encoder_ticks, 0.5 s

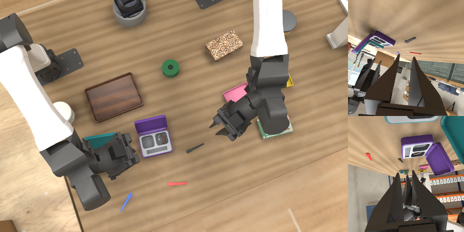R joints 2 16 102 53 41 -79, 422 -190 960, 9 75 -65, -100 10 -2, 22. L joints 21 30 90 34 46 -38, 454 39 941, 5 -77 -64, 95 23 -20, 22. Camera 570 -152 1817, -22 12 -97, 47 88 0
2068,2230,3207,2648,2520,1148,22,2292,2384,3067,2429,2570,1612,22

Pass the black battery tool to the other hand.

2068,2230,3207,2648,2520,1148,22,2356,2462,2978,2465,2619,1442,22
